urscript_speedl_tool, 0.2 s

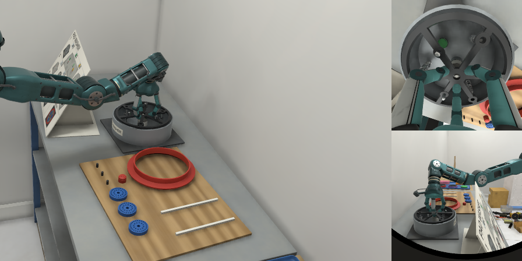R -84 860 1620, 0 100 0, 48 0 -87, 31, tips 0 -24 151, 20 12 151, -21 12 152. Base. Camera 945, 7 49 87, 99 -13 0

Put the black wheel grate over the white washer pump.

speedl(in_tool([0.001, 0.000, 0.049, 0.00, 0.00, 0.00]), a=5)
rq_move(227)
set_thumb([0.000, 0.000, 0.000])
set_index([0.000, 0.000, 0.000])
set_middle([0.000, 0.000, 0.000])
set_base([0.000, 0.000, 0.00])
